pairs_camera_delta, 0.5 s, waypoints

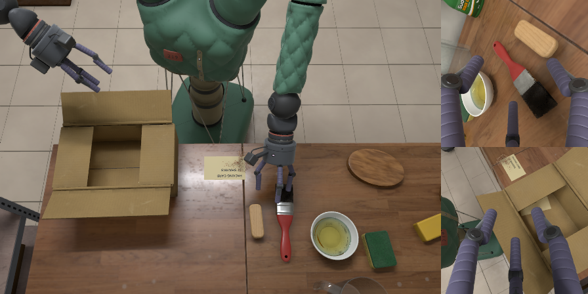R -294 -163 837, 67 52 53, -7 75 -66, 50. L 147 122 939, -5 95 32, -87 -20 46, 84. Camera 1019, 1 -38 -93

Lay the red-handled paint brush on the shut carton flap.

R: position x=+0 y=+0 z=+0 | L: position x=+43 y=+15 z=+12 rotation rx=-5.8 ry=+1.3 rz=-0.6
